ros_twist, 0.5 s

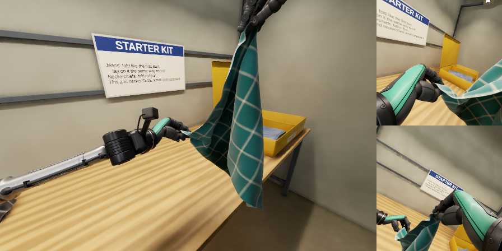R 513 -48 1405, 29 55 -79, 55 58 60, 0, tips 14 44 124, 25 49 125, 4 50 127, -13 47 122, -28 49 110. L 579 97 1125, 48 -73 -49, -87 -32 -37, 0, tips 15 -44 122, 21 -57 125, 4 -57 124, -13 -53 122, -28 -54 109. Base. Head 10 12. Camera 161 16 1316, 92 17 -35, 17 -99 -3

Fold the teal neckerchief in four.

right_twist: {linear: {x: -0.044, y: 0.019, z: -0.028}, angular: {x: -0.05, y: 0.10, z: -0.31}}
right_gripper: {position: 0.000}
right_thumb: {thumb_x: 0.000, thumb_y: 0.000, thumb_z: 0.000}
right_index: {index_x: 0.000, index_y: 0.000, index_z: 0.000}
right_middle: {middle_x: 0.000, middle_y: 0.000, middle_z: 0.000}
right_ring: {ring_x: 0.000, ring_y: 0.000, ring_z: 0.000}
right_little: {little_x: 0.000, little_y: 0.000, little_z: 0.000}
left_twist: {linear: {x: 0.030, y: 0.098, z: 0.071}, angular: {x: 0.34, y: -0.03, z: -0.09}}
left_gripper: {position: 0.001}
left_thumb: {thumb_x: 0.000, thumb_y: 0.000, thumb_z: 0.000}
left_index: {index_x: 0.000, index_y: 0.000, index_z: 0.000}
left_middle: {middle_x: 0.000, middle_y: 0.000, middle_z: 0.000}
left_ring: {ring_x: 0.000, ring_y: 0.000, ring_z: 0.000}
left_little: {little_x: 0.000, little_y: 0.000, little_z: 0.000}
cmd_vel: {linear: {x: 0.000, y: 0.000}, angular: {z: 0.000}}
head: {pan: 0.00, tilt: 0.00}
